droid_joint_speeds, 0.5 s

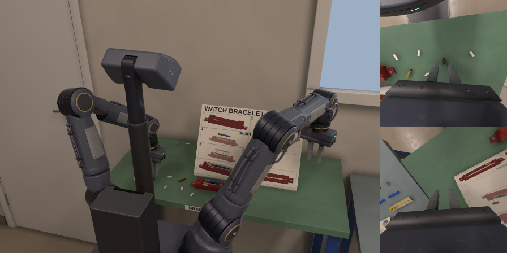R joints 32 8 7 77 -19 87 -1, 382 -472 180, 0 0 -100, 41 91 0, 23. L joints -37 11 -17 122 -19 56 20, 334 143 42, 0 0 -100, 20 98 0, 23. Torso joints 483. Base. Camera -766 -379 887, 84 27 -47, 29 -96 -3

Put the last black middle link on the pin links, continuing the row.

[0.00, 0.00, 0.00, 0.00, 0.00, 0.00, 0.00, 0.79, 0.02, 0.03, -0.01, 0.02, 0.00, -0.05, 0.00, 0.79, 0.000, 0.000, 0.000, 0.000]
